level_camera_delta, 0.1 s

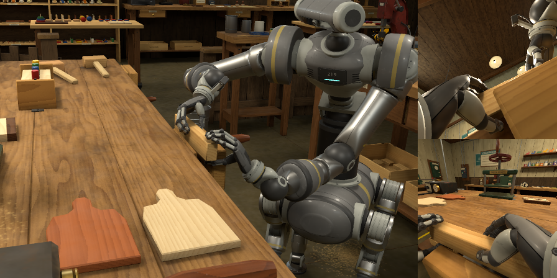R -31 412 1295, 16 74 -65, -91 -15 -39, 25, tips 12 19 104, 18 57 105, 3 56 105, -10 54 102, -24 53 92. L 14 427 1178, -100 0 4, 0 100 1, 62, tips 13 -3 105, 18 -77 105, 4 -78 105, -10 -78 102, -23 -79 90. Camera 1302, 1 32 95, 100 -3 0

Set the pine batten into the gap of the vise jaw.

R500499500500500500485t503525492i499487496m500493498r500495499l500500499 L500500500500500500492t499496500i500504500m500504500r500505500l500509502
